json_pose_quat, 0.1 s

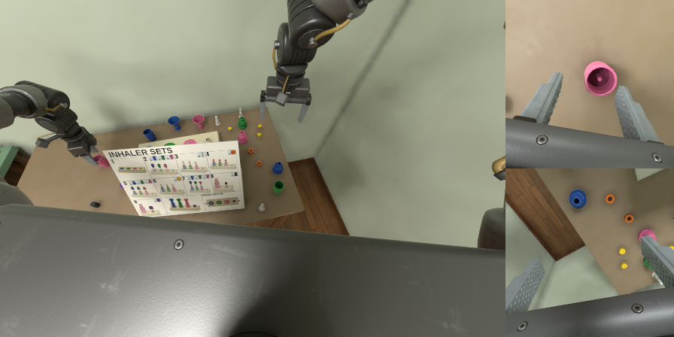R 524 -50 1141, 0 0 -100, 0 100 0, 110. L 437 718 928, -11 19 -98, 87 50 0, 60. Camera 114 6 1539, 47 4 -88, 9 -100 0
{"right": {"position": [0.524, -0.050, 1.141], "rotation": [0.000, 0.000, 1.000, 0.000], "gripper": 0.110}, "left": {"position": [0.437, 0.718, 0.928], "rotation": [0.093, -0.497, -0.861, -0.054], "gripper": 0.060}}

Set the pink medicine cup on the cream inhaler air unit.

{"right": {"position": [0.525, -0.050, 1.140], "rotation": [0.000, 0.001, 1.000, 0.000]}, "left": {"position": [0.444, 0.729, 0.919]}}
